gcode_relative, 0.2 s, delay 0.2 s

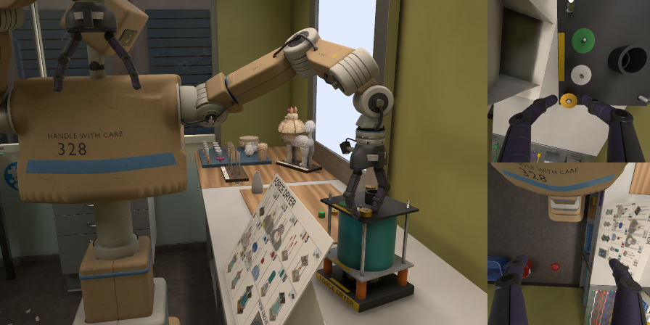R 282 46 524, 0 0 -100, 0 100 0, 126, tips 0 -74 146, 0 74 147. L 354 587 243, 0 0 -100, -32 95 0, 36, tips 0 27 146, 0 -26 147. Base. Camera 1141 190 576, -95 16 -26, 17 99 -2

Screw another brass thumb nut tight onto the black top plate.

T2 G91 G1 X0.4 Y0.0 Z0.0 A0.0 B0.0 C22.8 S35.6
